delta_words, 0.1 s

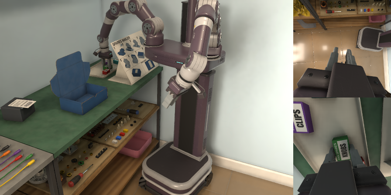R -297 704 1953, 6 99 8, 86 -1 -50, 43. L 88 519 1001, -39 87 28, 64 4 77, 25. Base. Camera 731, 0 44 90, 100 0 0

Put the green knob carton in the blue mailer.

R right 0 close 14 L right 0 tipaway 0 B500500500
